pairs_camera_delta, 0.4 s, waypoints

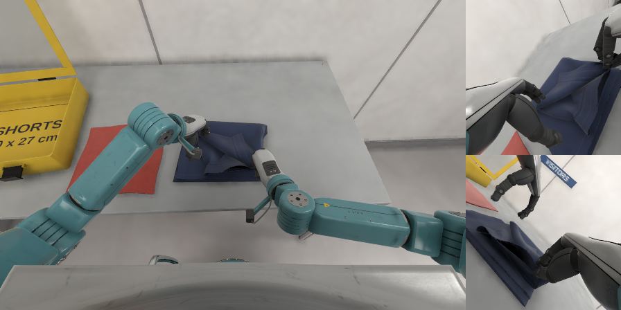R 67 30 615, -11 8 99, -20 -98 6, 0, tips 13 37 125, 22 49 125, 3 48 126. L -100 -29 609, 0 53 85, -36 79 -50, 78, tips 15 -1 124, 21 -93 126, 4 -93 125. Base. Head 0 58. Camera 603, 0 -53 -85

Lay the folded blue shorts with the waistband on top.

R: position x=+0 y=+18 z=+10 rotation rx=+6.0 ry=-1.9 rz=-0.4 thumb thumb_x=+6 thumb_y=+38 thumb_z=-19 index index_x=-4 index_y=-24 index_z=-13 middle middle_x=+2 middle_y=-13 middle_z=-8 | L: position x=+0 y=+0 z=+0 grip=+1 thumb thumb_x=+0 thumb_y=+0 thumb_z=+0 index index_x=+0 index_y=+0 index_z=+0 middle middle_x=+0 middle_y=+0 middle_z=+0 | base forward=+0 left=+0 turn_left=+0.0
